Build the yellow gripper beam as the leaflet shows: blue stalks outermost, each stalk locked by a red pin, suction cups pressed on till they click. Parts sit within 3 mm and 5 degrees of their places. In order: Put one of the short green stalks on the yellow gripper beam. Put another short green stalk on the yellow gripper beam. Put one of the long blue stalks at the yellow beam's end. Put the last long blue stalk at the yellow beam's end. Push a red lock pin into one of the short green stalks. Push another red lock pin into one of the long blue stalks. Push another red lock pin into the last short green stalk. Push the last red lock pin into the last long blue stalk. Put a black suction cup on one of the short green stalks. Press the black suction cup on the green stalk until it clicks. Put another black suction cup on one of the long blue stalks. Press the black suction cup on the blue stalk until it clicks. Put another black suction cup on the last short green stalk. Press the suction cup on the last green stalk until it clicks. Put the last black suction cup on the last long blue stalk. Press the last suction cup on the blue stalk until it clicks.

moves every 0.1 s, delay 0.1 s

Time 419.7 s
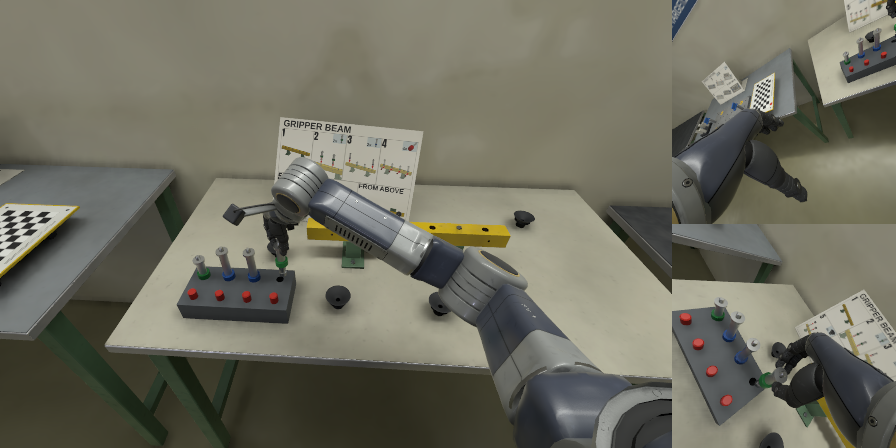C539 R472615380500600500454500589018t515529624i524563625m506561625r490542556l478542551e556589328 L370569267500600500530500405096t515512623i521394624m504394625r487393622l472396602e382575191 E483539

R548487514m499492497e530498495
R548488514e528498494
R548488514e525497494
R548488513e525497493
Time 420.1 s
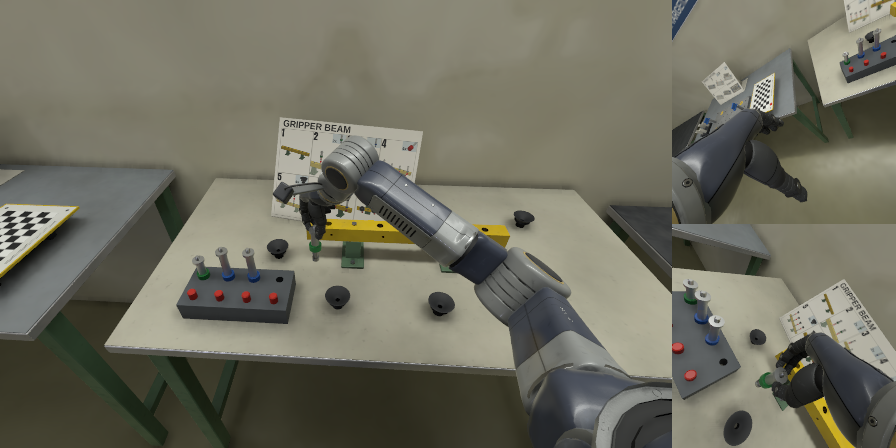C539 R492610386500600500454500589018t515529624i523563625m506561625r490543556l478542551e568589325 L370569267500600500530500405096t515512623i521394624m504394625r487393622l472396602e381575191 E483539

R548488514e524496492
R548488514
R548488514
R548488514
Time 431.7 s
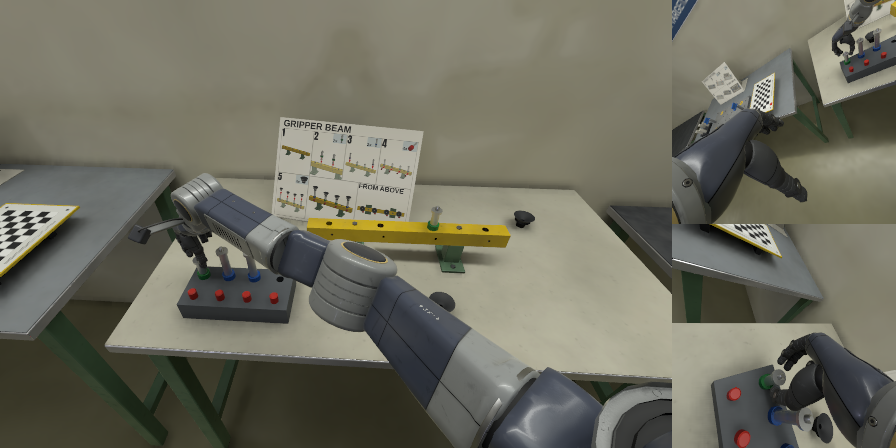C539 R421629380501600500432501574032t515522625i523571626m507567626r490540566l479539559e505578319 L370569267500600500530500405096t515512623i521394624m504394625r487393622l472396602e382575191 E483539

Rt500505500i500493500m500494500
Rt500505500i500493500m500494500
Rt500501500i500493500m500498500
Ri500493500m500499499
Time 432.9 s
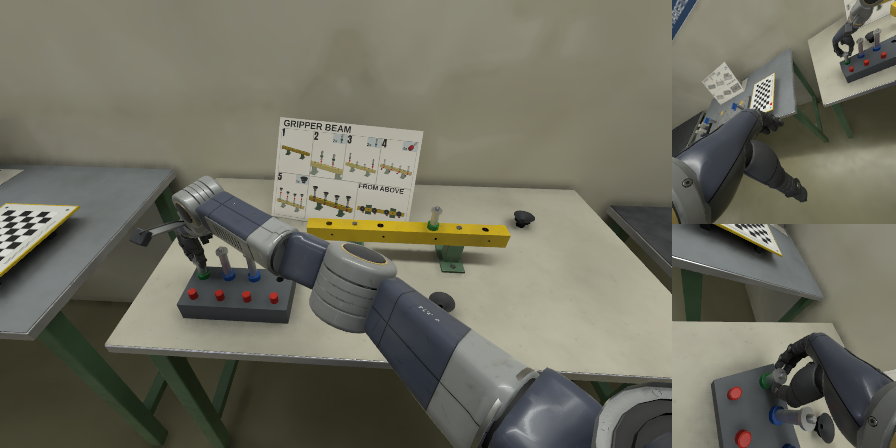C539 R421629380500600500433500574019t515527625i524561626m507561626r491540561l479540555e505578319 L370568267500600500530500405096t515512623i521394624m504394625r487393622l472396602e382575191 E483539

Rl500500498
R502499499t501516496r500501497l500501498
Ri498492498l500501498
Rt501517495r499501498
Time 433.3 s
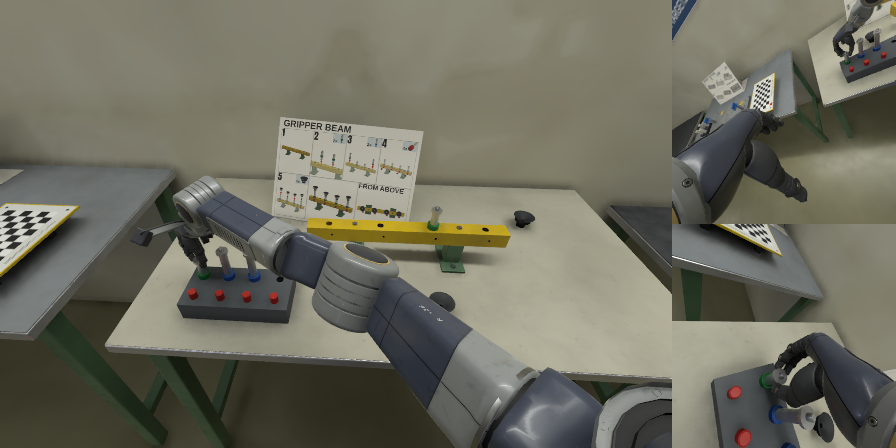C539 R421629380500600500433500574018t515527625i525561625m506560626r491541558l479540553e505579319 L370568267500600500530500405096t515512623i521394624m504394625r487393622l472396602e382575191 E483539

R502492499r499501499l500501499
R502481499i498491497m500492497
R502472499t501517495m500491497r500502499l500501499
R502467498t501518495i498490497e501483503
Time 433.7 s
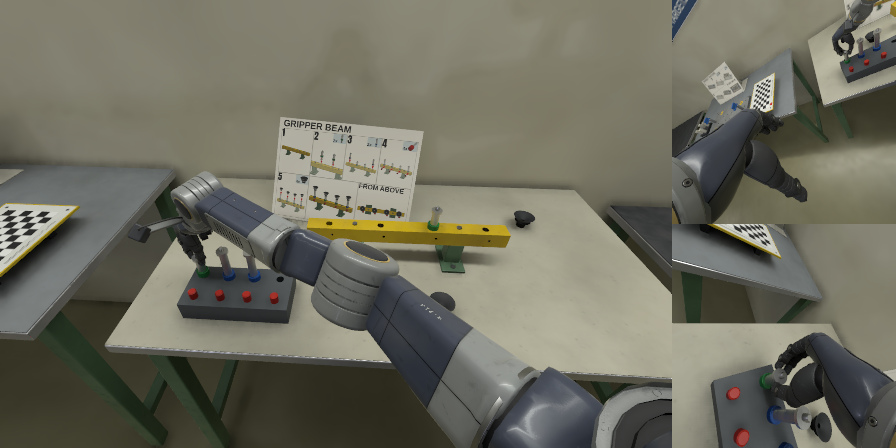C539 R421624380500600500433500574018t515528624i524561626m507561626r490542556l478541551e506576320 L370569267500600500530500405096t515512623i521394624m504394625r487393622l472396602e382575191 E483539

R504465499t502519494m499490496e501481504
R505465500
R508465501
R512464501
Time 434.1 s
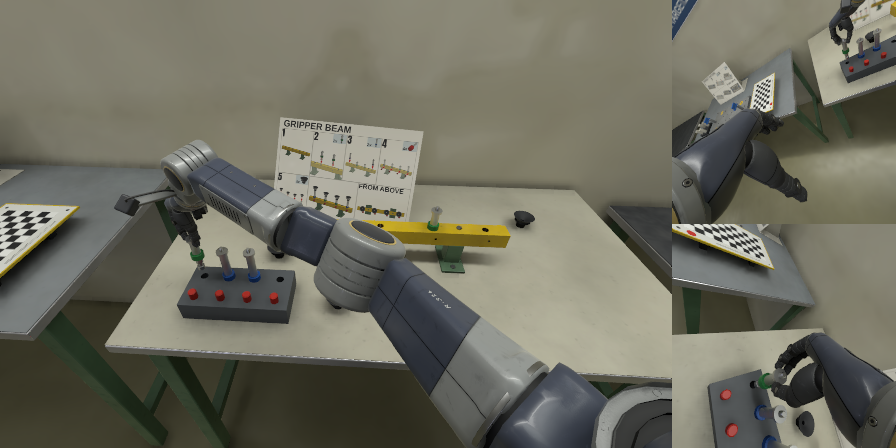C539 R422609380500600500433500574018t516528624i524561626m506560626r490543556l478542551e507569322 L370569267500600500530500405096t515512623i521394624m504394625r487393622l472396602e382575191 E483539

R518465503
R525467505
R532472507
R537478508
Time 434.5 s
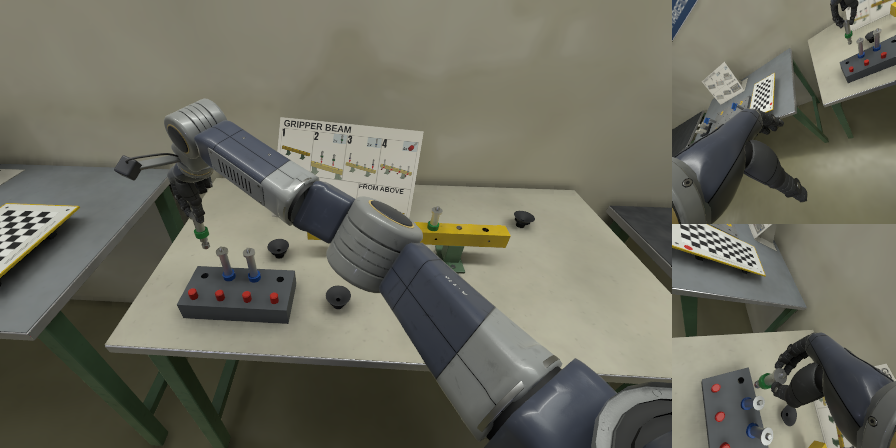C539 R430595383500600500433500574018t516528624i524561626m506560626r490543556l478542551e515565326 L370569267500600500530500405096t515512623i521394624m504394625r487393622l472396602e382575191 E483539

R542485510e534500512
R547492511
R549498512t500518495i498489496
R549501512
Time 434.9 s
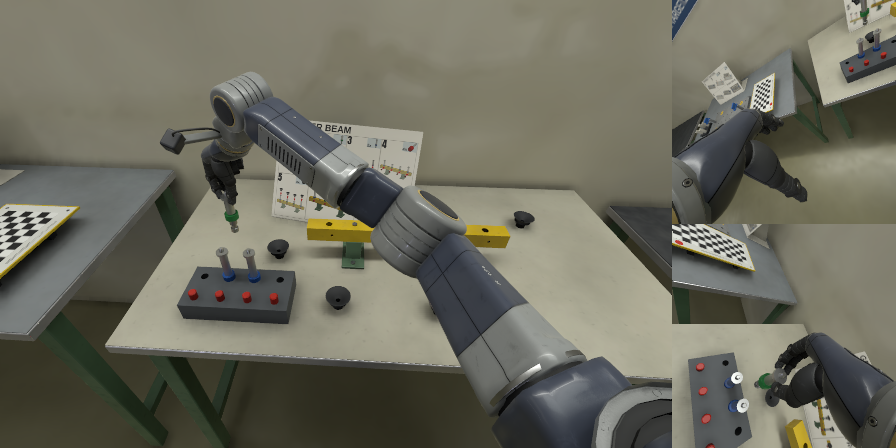C539 R449590388500600500433500574018t516528624i524561626m506560626r490543556l478542551e531568332 L370569267500600500530500405096t515512623i521394624m504394625r487393622l472396602e382575191 E483539

R550503512
R550503512e536508502
R550504512
R550503513
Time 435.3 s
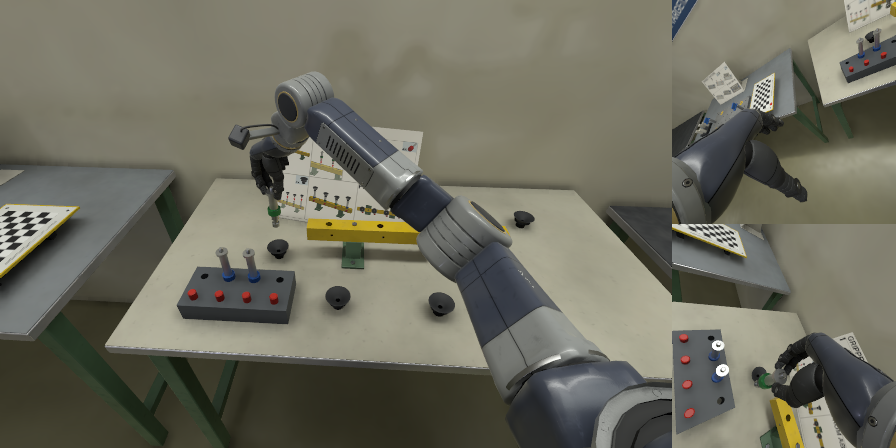C539 R470591394500600500433500574018t515528625i524561626m506560626r490543556l478542551e547573333 L370569267500600500530500405096t515512623i521394624m504394625r487393622l472396602e381575191 E483539

R550503513
R550504512
R550504512e528505494
R550504512e525502495
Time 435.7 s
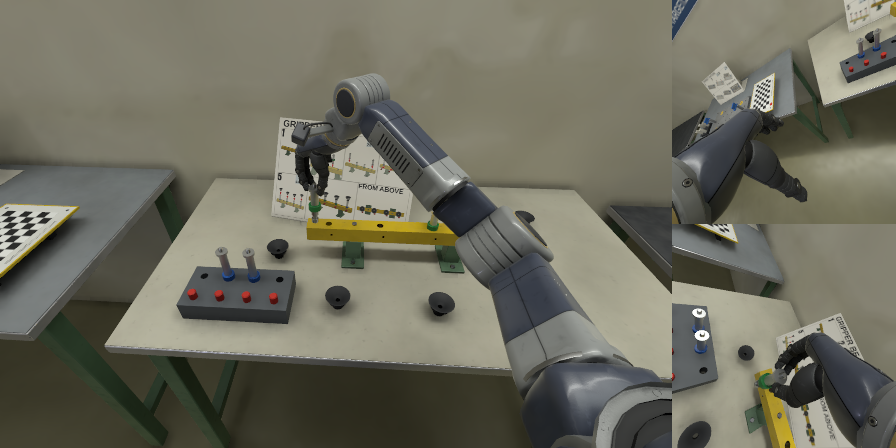C539 R492593400500600500433500574018t515527625i524561626m506560626r490543556l478542551e560576331 L370569267500600500530500405096t515512623i521394624m504394625r487393622l472396602e381575191 E483539

R551503513e522502494
R550503513e520502493
R548505512e518500494
R544507510
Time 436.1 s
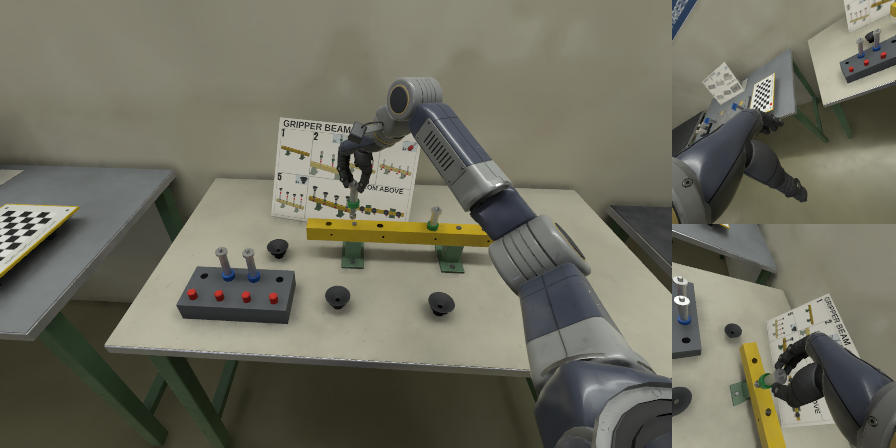C539 R513595406500600500432500574018t515527625i524561626m506560626r490543556l478542551e569577328 L370569267500600500530500405096t515512623i521394624m504394625r487393622l472396602e381575191 E483539

R534510508
R521514504
R510513502
hold
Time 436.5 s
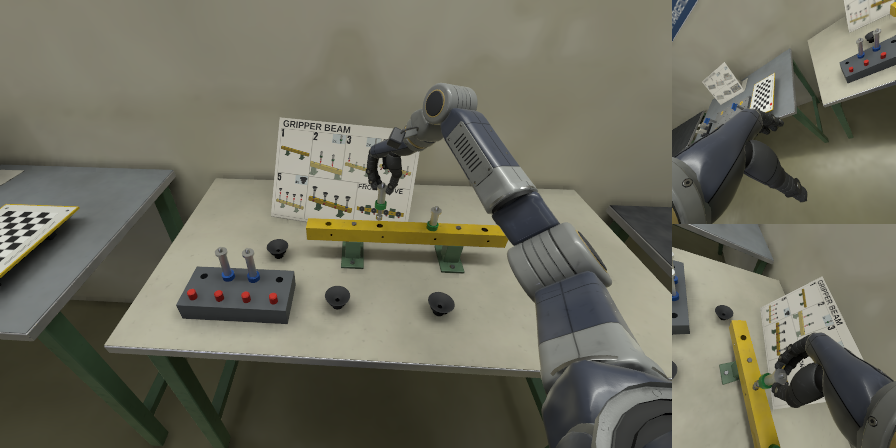C539 R526601409500600499432501574018t515527625i524561626m506560626r490543556l478542551e573579327 L370569267500600500530500405096t515512623i521394624m504394625r487393622l472396602e381575191 E483539

R500500499
hold
hold
hold
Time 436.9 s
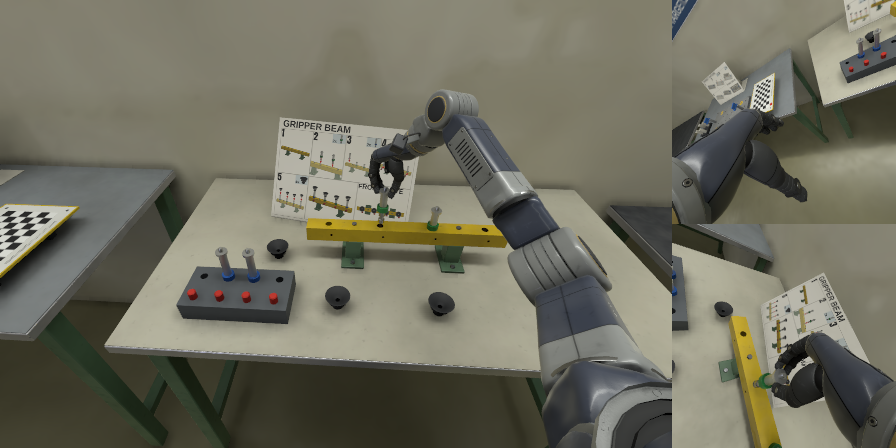C539 R526602410500600500433501574018t515527625i524561626m506560626r490543556l478542551e573580326 L370569267500600500530500405096t515512623i521394624m504394625r487393622l472396602e381575191 E483539

hold
R500500499
Rt502519494m500491496
R500499499
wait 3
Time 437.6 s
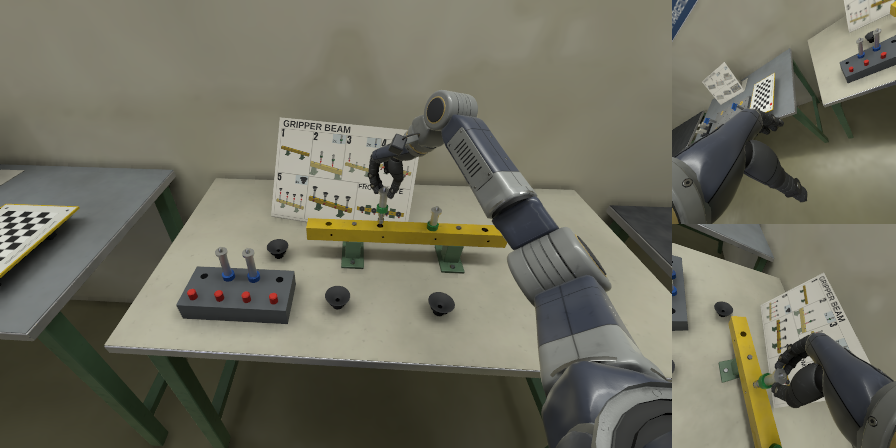C539 R526602410500600500433501574018t515527624i524561626m507560626r490543556l478542551e573580327 L370569267500600500530500405096t515512623i521394624m504394625r487393622l472396602e381575191 E483539

R501500499
R501502500
R501502500
R500502500
R500503500
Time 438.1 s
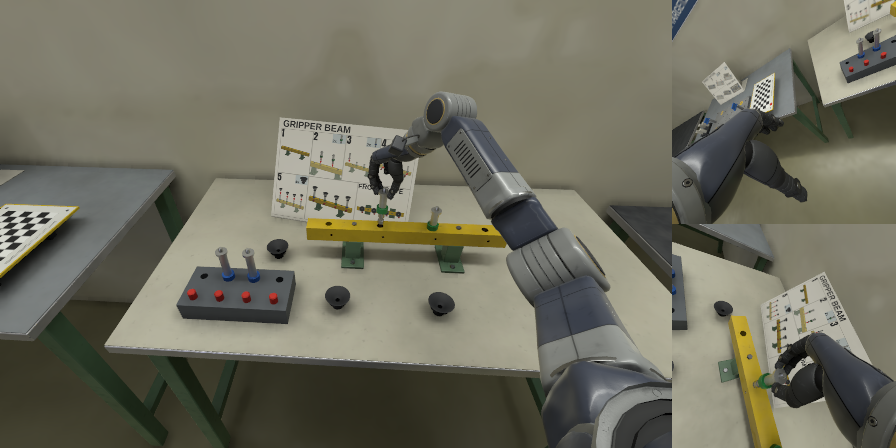C539 R526603410500600500433500574018t515527624i524561626m507560626r490543556l478542551e572580327 L370569267500600500530500405096t515512623i521394624m504394625r487393622l472396602e381575191 E483539

R501504500
R501505500
R501505501
R501504500
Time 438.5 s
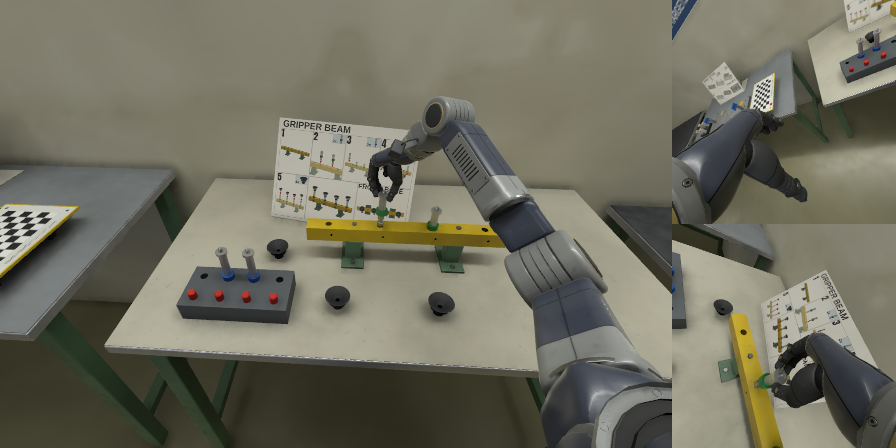C539 R526605411500600500433501574018t515527624i524561626m507560626r490543556l478542551e572581326 L370569267500600500530500405096t515512623i521394624m504394625r487393622l472396602e381575191 E483539

R501504499
R501504498
R500504498
R500505498
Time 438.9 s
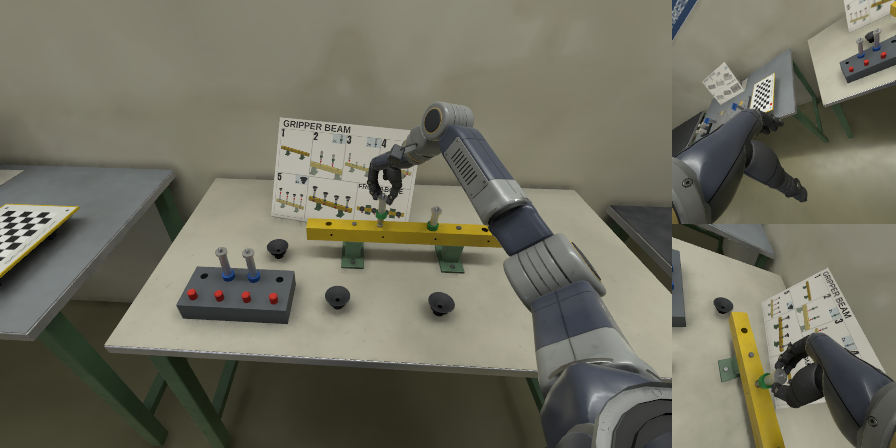C539 R526608411500600500433500574018t515527624i524561626m507560626r490543556l478542551e572582326 L370569267500600500530500405096t515512623i521394624m504394625r487393622l472396602e381575191 E483539

R500505497
R501505497
R501504498
R500504498
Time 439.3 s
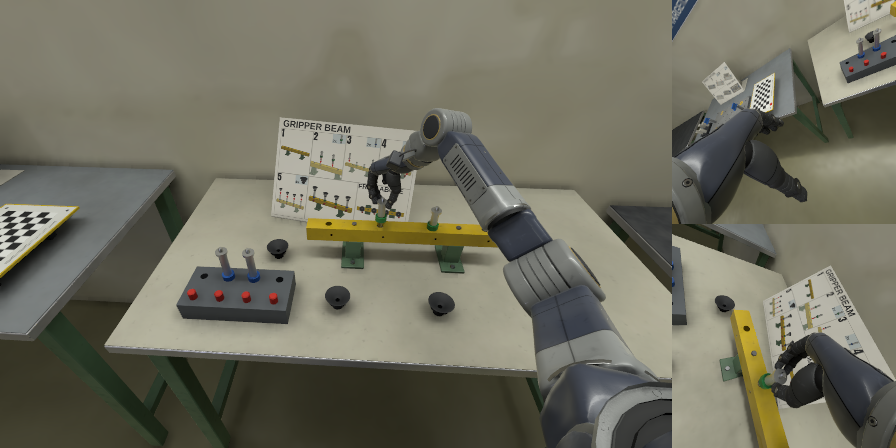C539 R526610410500600500433500574018t515527624i524561626m507560626r490543556l478542551e572584325 L370569267500600500530500405096t515512623i521394624m504394625r487393622l472396602e381575191 E483539

R500505498
R501505499
R501505499
R500505499
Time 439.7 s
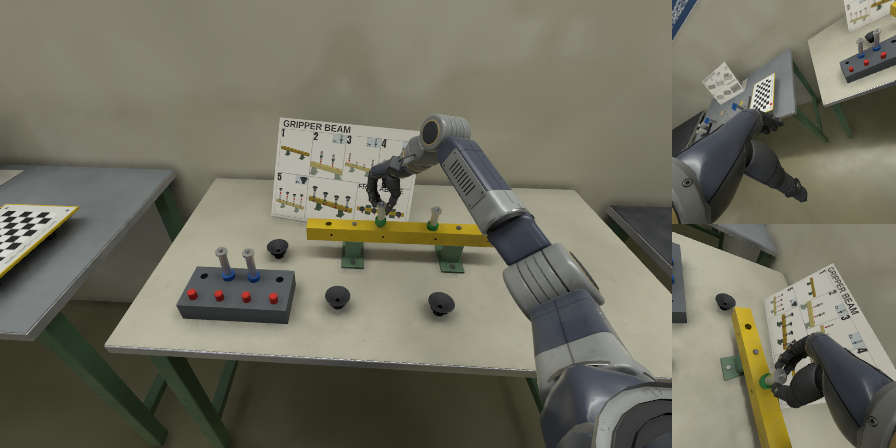C539 R525613410500600500433500574018t515527624i524561626m507560626r490543556l478542551e572586325 L370569267500600500530500405096t515512623i521394624m504394625r487393622l472396602e381575191 E483539

R500504499
R501502498
R501501498
hold
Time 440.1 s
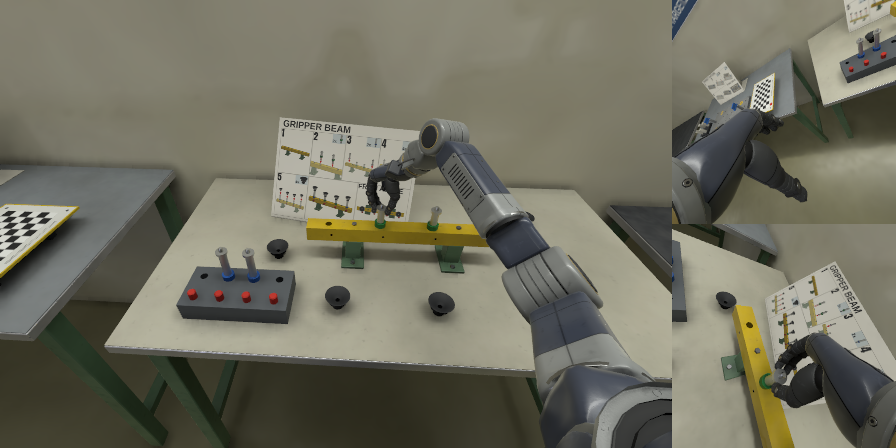C539 R525614410500600500433500574018t515527624i524561626m507560626r490543556l478542551e572587324 L370569267500600500530500405096t515512623i521394624m504394625r487393622l472396602e381575191 E483539

Rt503519494i497489496
Rt502517496i498491497m500493497
Rt501507499i499496499m500497499
R501498499t499500500i501500500m500501500
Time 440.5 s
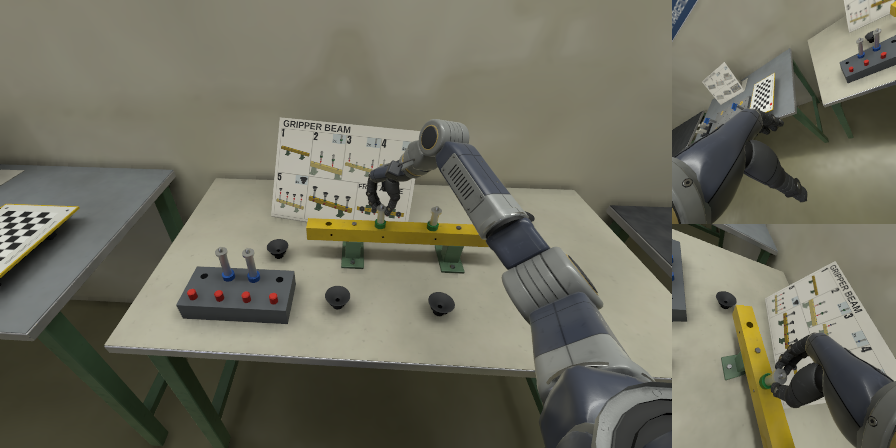C539 R525614410500600500433500574019t516526625i524561626m507560626r490543556l478542551e572587324 L370569267500600500530500405096t515512623i521394624m504394625r487393622l472396602e381575191 E483539

Rt499499500i500502500m500502500
R500498499t499498500i500503500m500503500
Rt500497500i500504500m500504500
R501498499t500491499i500511499m500513499r500498504l500499503
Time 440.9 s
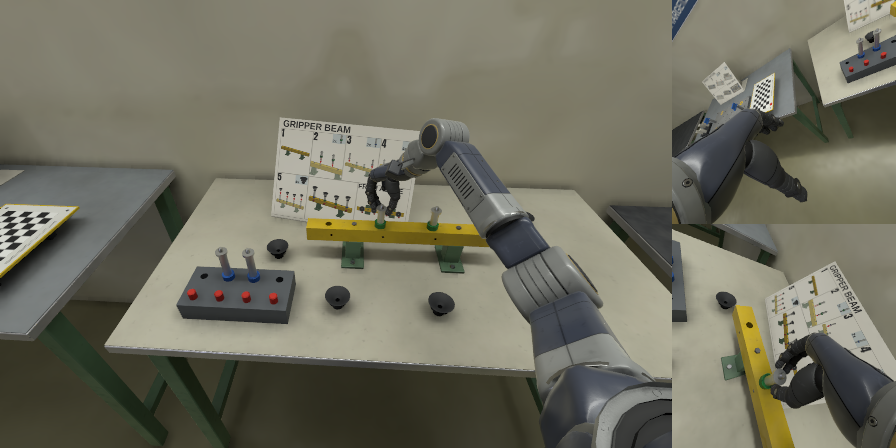C539 R525614410500600500433500574025t515524625i524564626m507564626r490543556l478542551e572587325 L370569267500600500530500405096t515512623i521394624m504394625r487393622l472396602e381575191 E483539

R501497499t500486499i500516499m500517499r500499503
R501495499t500491500i500513500r500498507l501498506
R501489499t500497500r500499505l500500503
R499483499r500500504l500500503
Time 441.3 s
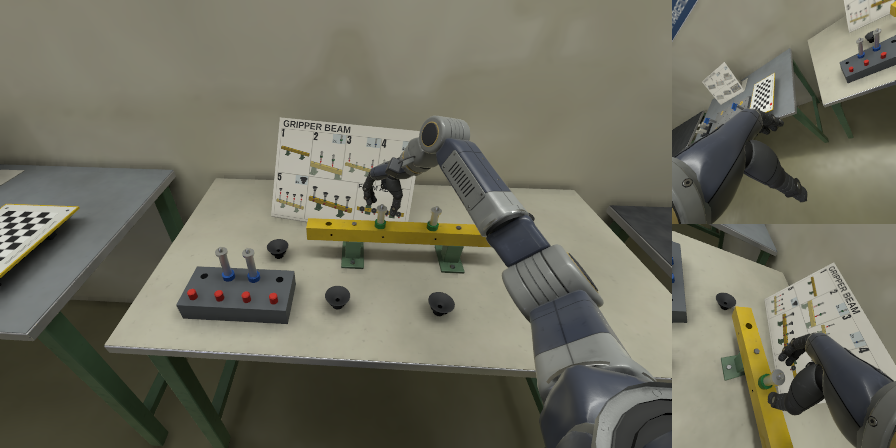C539 R525611410500600500433501574053t515512624i524580626m507580625r490541563l478540556e572585325 L370569267500600500530500405096t515512623i521394624m504394625r487393622l472396602e381575191 E483539

R487482494r500500502l500500502e499490503
R473485487r500500502
R461491483
R454498481l500500501
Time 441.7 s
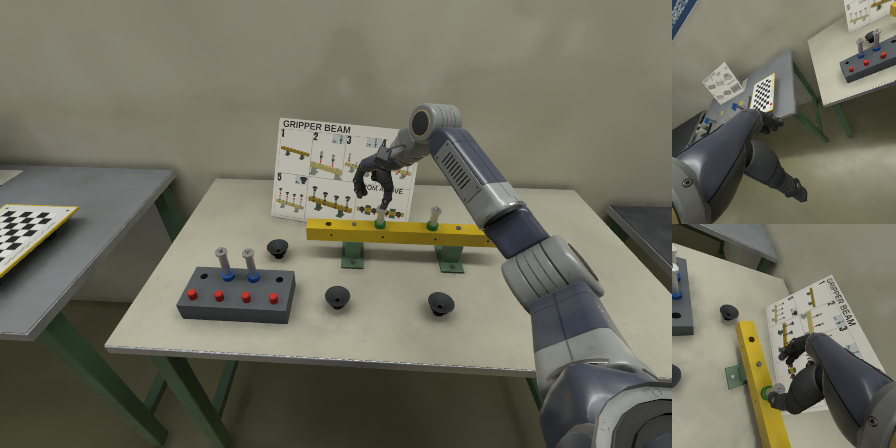C539 R515606406500600500433500574052t515513624i524580626m507581625r490541565l478540558e570583326 L370569267500600500530500405096t515512623i521394624m504394625r487393622l472396602e381575191 E483539

R451501480r500499501
R451501479
R452501479500500501500l501499501e481501505
R452501479e480499505
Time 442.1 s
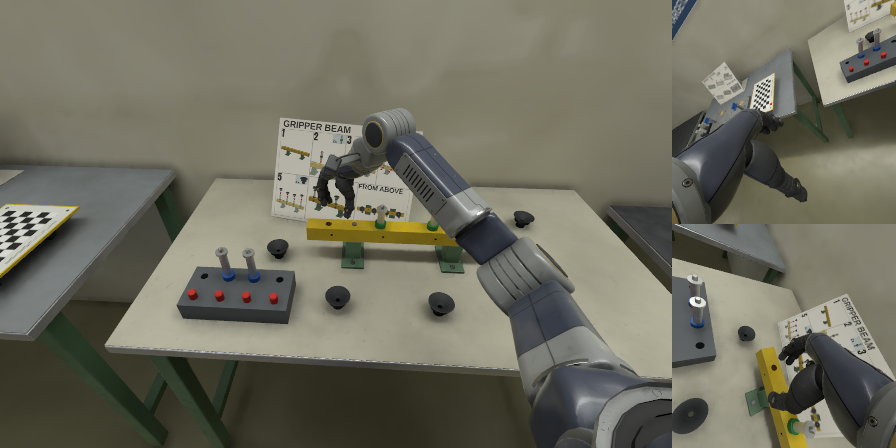C539 R493606397500600500433500574052t515513624i524580626m507581625r490540566l478540559e562585328 L370569267500600500530500405096t515512623i521394624m504394625r487393622l472396602e381575191 E483539

R452500479e477498505
R452501479
R452501480
R452501480
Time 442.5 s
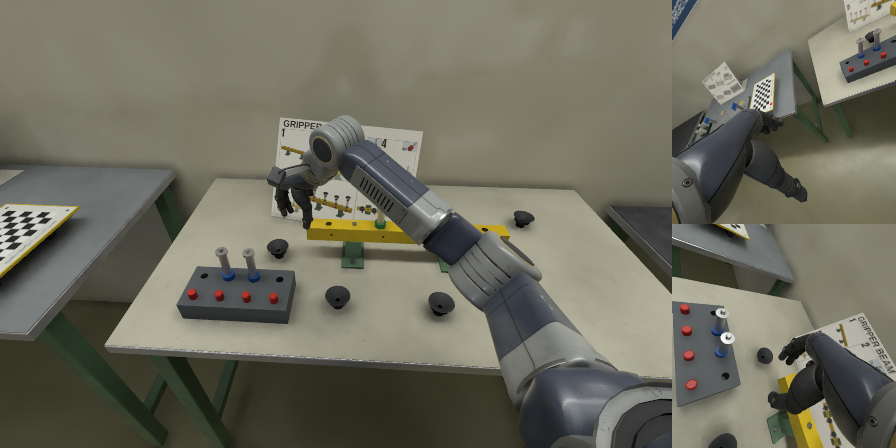C539 R471607388500600500433500574052t515513624i524580626m507581625r490540566l479539560e551584330 L370569267500600500530500405096t515512623i521394624m504394625r487393622l472396602e381575191 E483539

R454502480
R457504481e471496500
R467509485e478498499
R480514491
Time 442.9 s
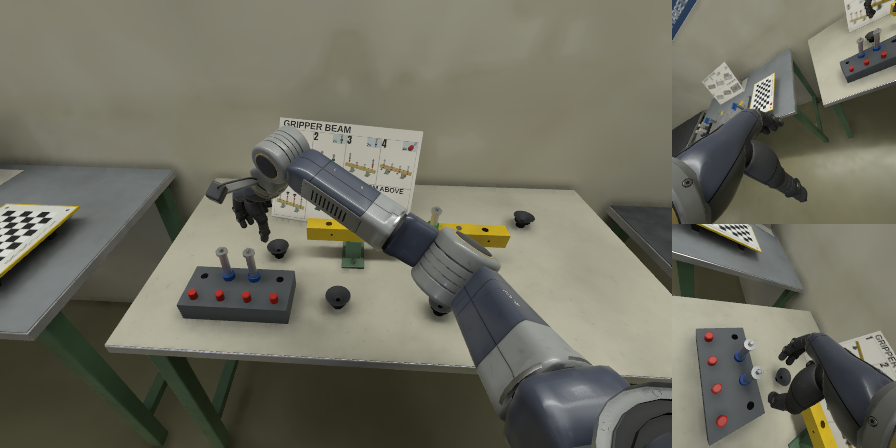C539 R453609380500600500433500574052t515513624i524580626m507581625r490540566l479539560e539583330 L370569267500600500530500405096t515512623i521394624m504394625r487393622l472396602e382575191 E483539

R492512495
hold
hold
hold
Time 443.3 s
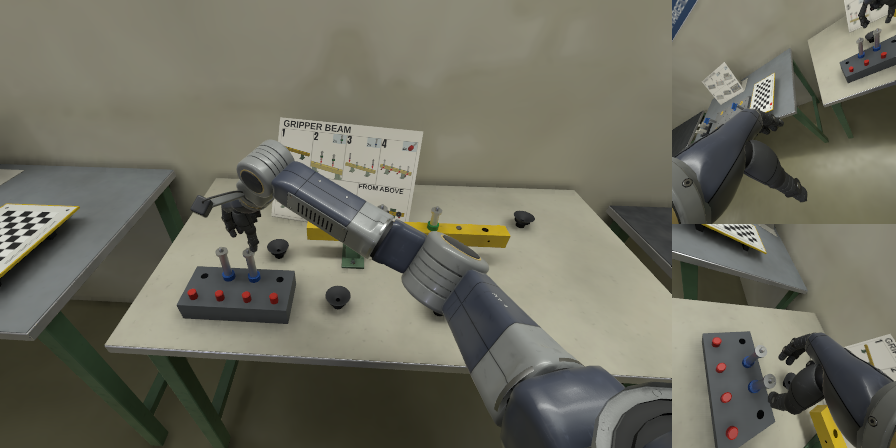C539 R450612379500600500433500574052t515513624i524580626m507581625r490540566l479539560e537584330 L370569267500600500530500405096t515512623i521394624m504394625r487393622l472396602e381575191 E483539

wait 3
R502499500
hold
hold
R502506499t500503500i500497500m499498500
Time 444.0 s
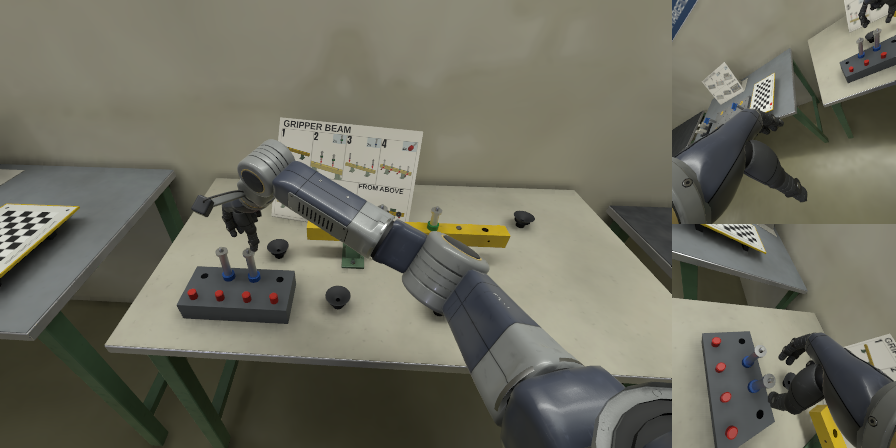C539 R450612379500600500433500574052t515513624i524580626m507581625r490540566l479539560e537584330 L370569267500600500530500405096t515512623i521394624m504394625r487393622l472396602e381575191 E483539

R503513498t500505500i500495500m499495500
R502515498t500505500i500495500m500495500
R501514499t500504500i500494500m500495500
R501513499t500504500i500494500m500495500
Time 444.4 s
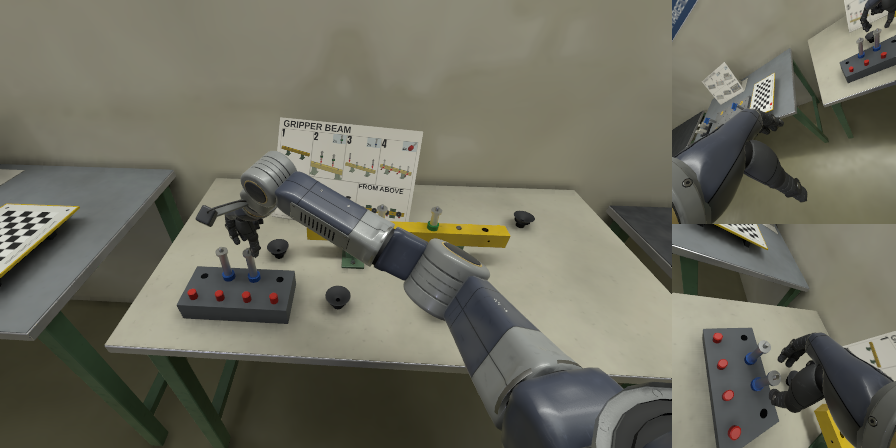C539 R451619379500600500433500574041t515518624i524574626m506575625r490540566l479539560e538588329 L370569267500600500530500405096t515512623i521394624m504394625r487393622l472396602e381575191 E483539

R502511499t500504500i500494500m500495500
R502506499t500504500i500494500m500495500
R501501499t500504500i500494500m500495500
Rt500504500i500494500m500495500
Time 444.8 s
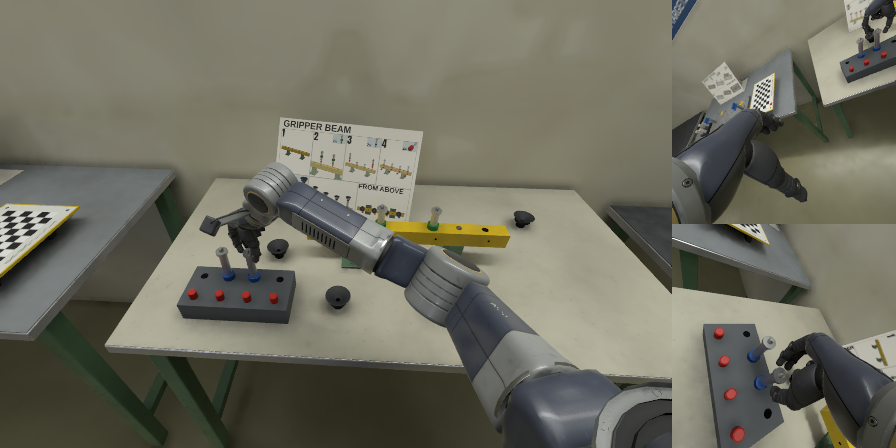C539 R451622379500600500433500574029t515523624i524566626m506569625r490540566l479539560e538590328 L370569267500600500530500405096t515512623i521394624m504394625r487393622l472396602e381575191 E483539

Rt500504500i500494500m500495500
Rt500505500i500493500m500495500
Rt500505500i499498499m500495500
Rt500500499i499499499m500495500
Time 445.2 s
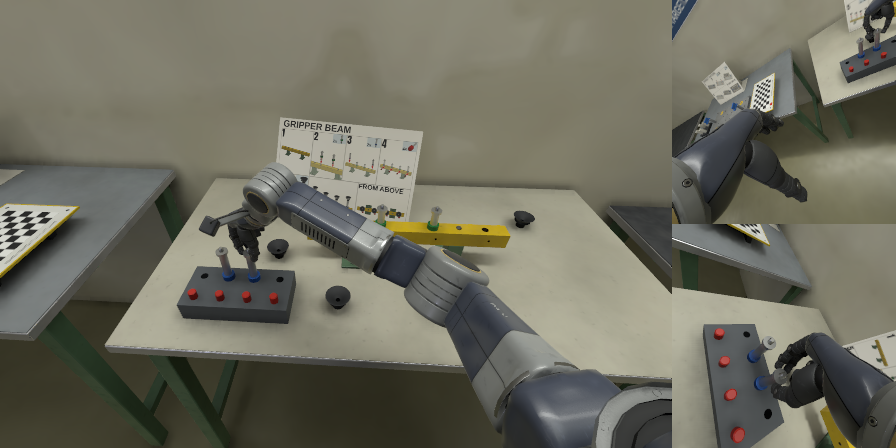C539 R451622379500600500433500574021t515526625i524562626m506562625r490540566l479539560e538590328 L370569267500600500530500405096t515512623i521394624m504394625r487393622l472396602e381575191 E483539

Rt500502499i499497499m500499500
Rt501509498i499493499m500498499r500501499l500500499
Rt501515497i499491498m500496498r500500497l500500497
R501498499t501515497m500495498l501500497
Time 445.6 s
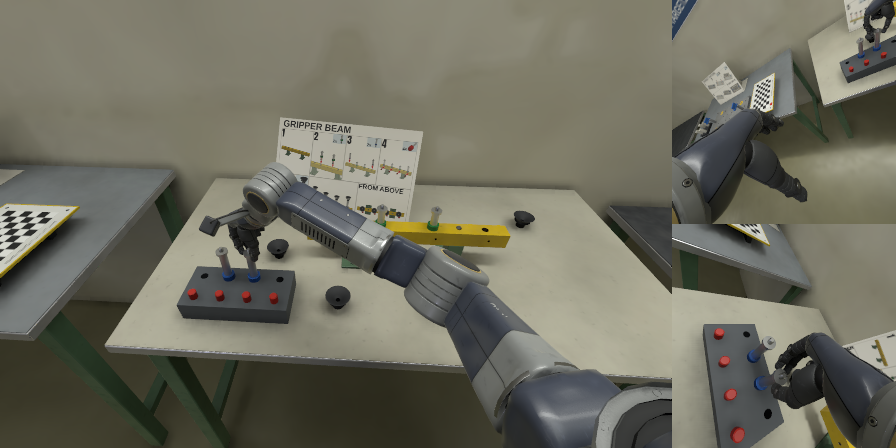C539 R451622379500600500433500574019t515527624i524561626m506561625r490540565l479539558e538590328 L370569267500600500530500405096t515512623i521394624m504394625r487393622l472396602e381575191 E483539

R502489499r500500497
R502479499t502514496i498491497m500495497r500500497l501501498
R502474499t502515496i498490497m500494497r500500497l500500498e499485505
R504473499t502516496r500500497l500500498
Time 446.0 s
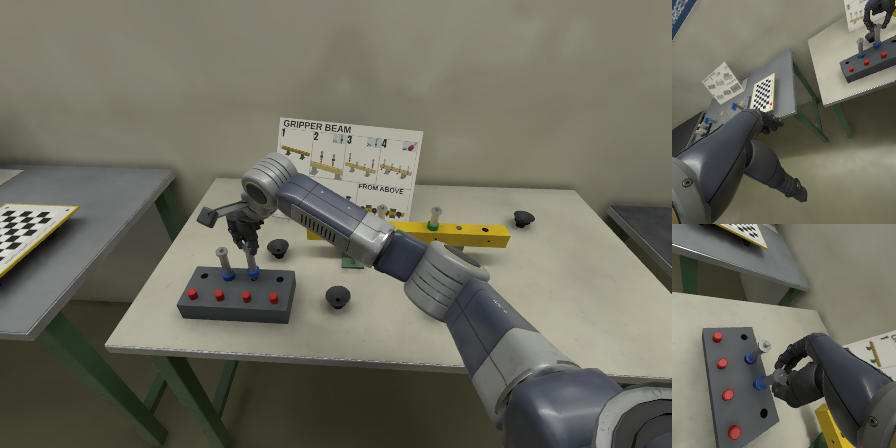C539 R451615378500600500433500574018t515528624i524561626m506561625r490540561l479540555e538586329 L370569267500600500530500405096t515512623i521394624m504394625r487393622l472396602e381575191 E483539

R518476500501501500500t502518495i498489496m499493497r500500497l500500498
R532481500500502500500l500501498
R544487500500502500500r500501498l500501498
R550491500500502500500e537506497
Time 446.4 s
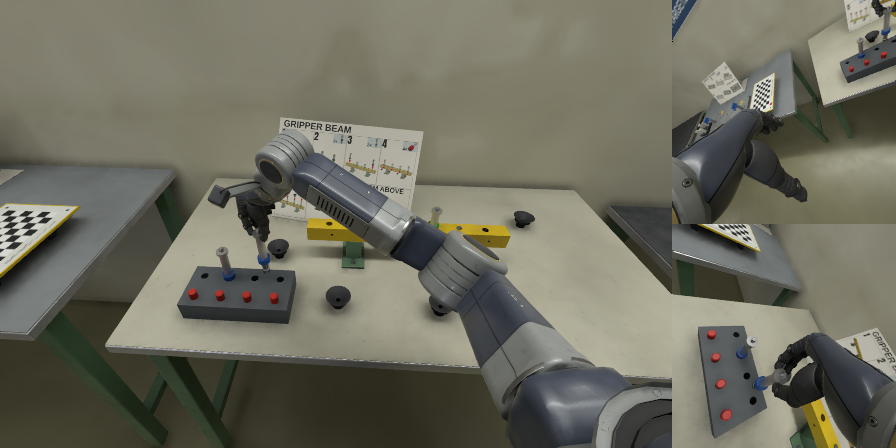C539 R463607379500600501434499575018t514528624i525560626m506561625r491540558l479540553e548585330 L370569267500600500530500405096t515512623i521394624m504394625r487393622l472396602e382575191 E483539

R552492500499503500500e538505495
R552492500499503500500r499501499l500501499e536505493
R551493501500503500500e534505491
R551492502500503500500
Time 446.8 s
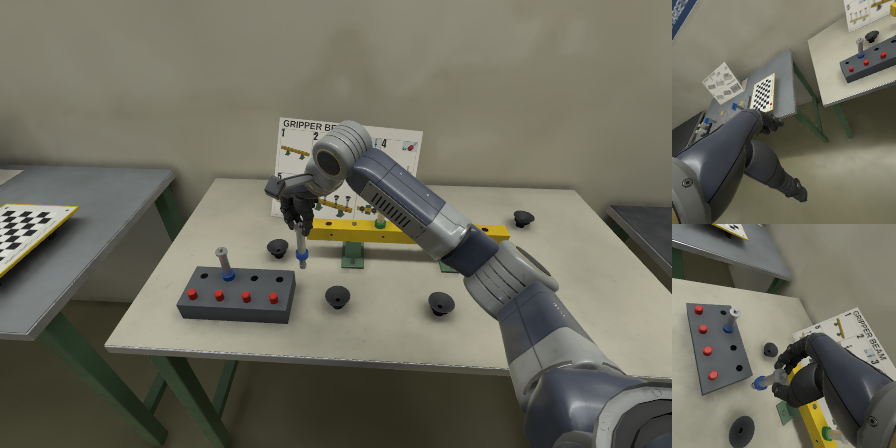C539 R485604380499600501438499578018t514528624i525560626m506561625r490541557l478541551e564588327 L370569267500600500530500405096t515512623i521394624m504394625r487393622l472396602e381575191 E483539

R552492503r500501499
R552493504499502499500
R551492506499503499500
R551492506500503500500e526499488
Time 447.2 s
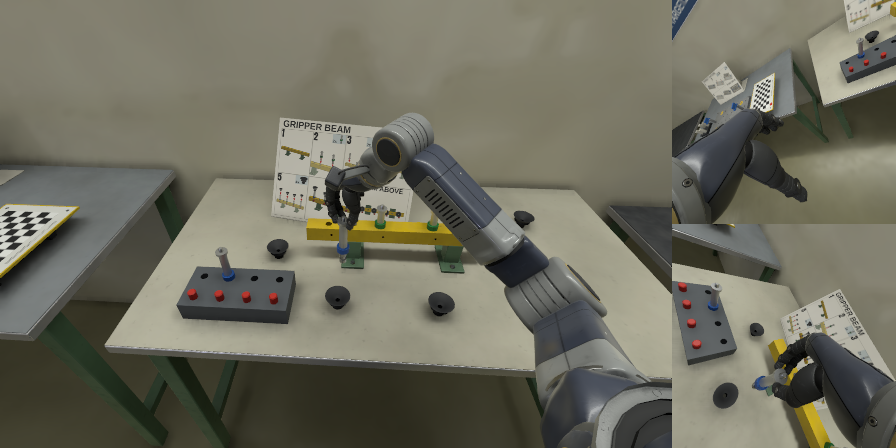C539 R507601382500600500441500581018t514528624i525560626m506561625r490542556l478541551e576590321 L370569267500600500530500405096t515512623i521394624m504394625r487393622l472396602e381575191 E483539

R551492507500503500500e526498487
R551492508500503500500e522497488
R550492510500502500500e519496489
R550493510500502499500e516495490
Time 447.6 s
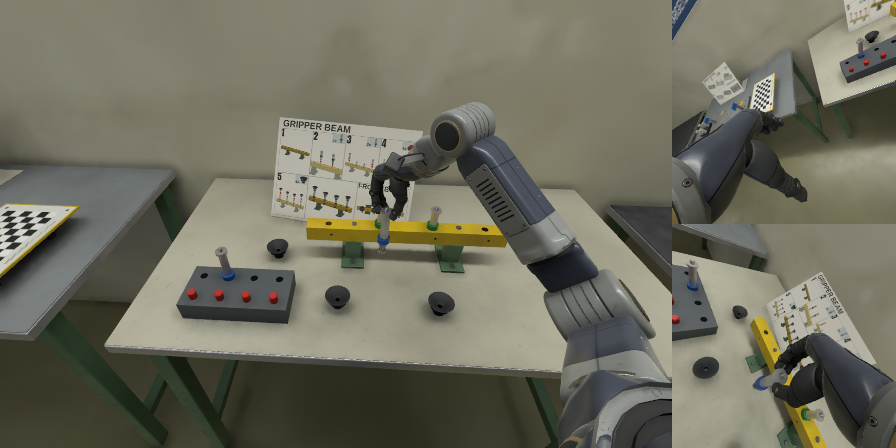C539 R529597386499600500444499583018t514528624i525560626m506561625r490542556l478541551e587589316 L370568267500600500530500405096t515512623i521394624m504394625r487393622l472396602e381575191 E483539

R550493511500503499500e514495491
R549492512500503500500e513493493
R549492513500503500500e512489495
R549492514500503500500t504518494r500501499
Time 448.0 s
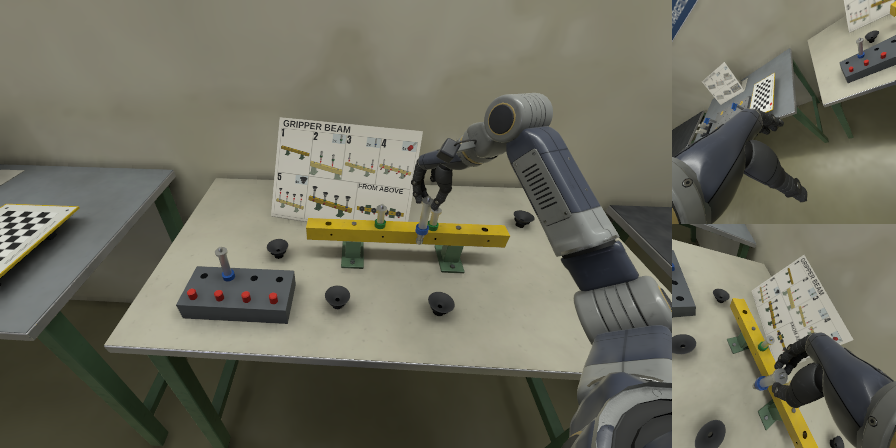C539 R548595391500600500447500585018t514528624i525560626m506561625r490542556l478541551e592587313 L370569267500600500530500405096t515512623i521394624m504394625r487393622l472396602e381575191 E483539

R549493515500502500500
R548493516501502500500
R548492516501503499500
R547493515500503499500
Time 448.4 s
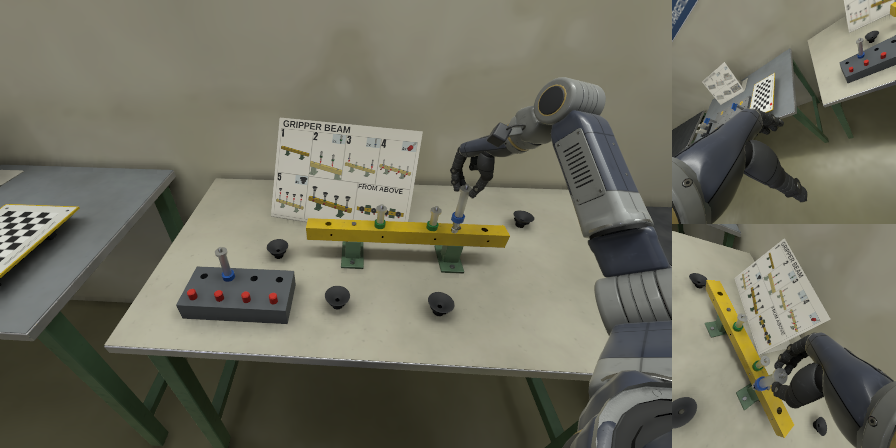C539 R572592400500600500451500587018t516528624i525561626m506561625r490543556l478541551e595580313 L370569267500600500530500405096t515512623i521394624m504394625r487393622l472396602e381575191 E483539

R544495514500503500500t502517495i497488496
R540498513e499479505
R528506509501501499500
R516512505501501499500
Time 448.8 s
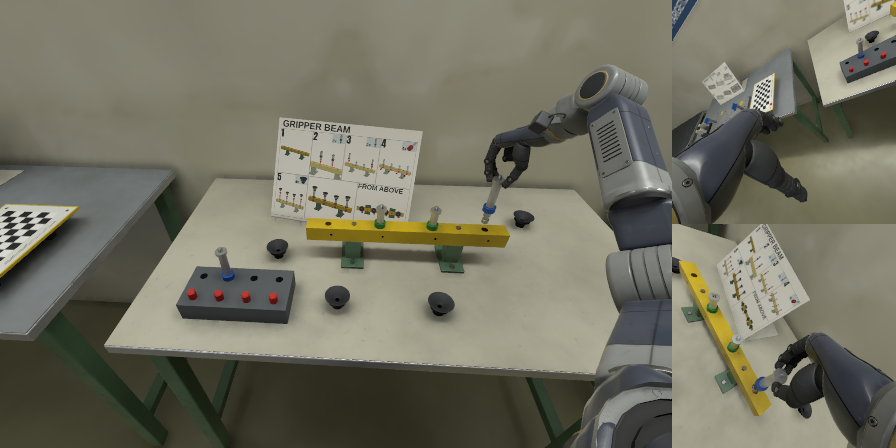C539 R589592406500600500453500588018t516528624i524561626m506561625r490543556l478541551e595572315 L370568267500600500530500405096t515512623i521394624m504394625r487393622l472396602e381575191 E483539

R506509501
hold
R500499499
Rt501517496
